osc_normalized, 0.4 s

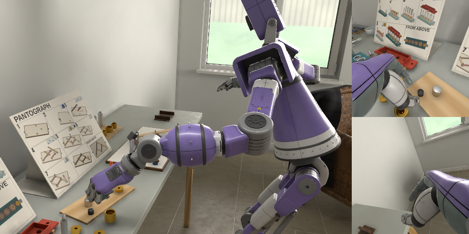R 395 -483 1001, 79 21 -58, 25 -97 0, 19, tips 15 23 124, 15 71 126, 7 44 74, -10 40 66. L 418 658 897, 41 -23 -88, -47 -88 1, 18, tips 15 -24 125, 15 -69 125, 7 -43 74, -10 -40 66. Base. Camera -103 1367 1422, 36 -88 -30, -92 -39 4

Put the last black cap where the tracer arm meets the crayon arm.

[0.000, 0.000, 0.000, 0.000, 0.000, 0.000, 0.61, 0.000, 0.000, 0.000, 0.000, 0.000, 0.000, 0.000, 0.000, 0.000, 0.000, 0.000, 0.000, 0.003, 0.002, -0.022, 0.000, 0.000, 0.009, 0.63, 0.000, 0.000, 0.000, 0.000, 0.000, 0.000, 0.000, 0.000, 0.000, 0.000, 0.000, 0.000, 0.000, 0.000, 0.000]
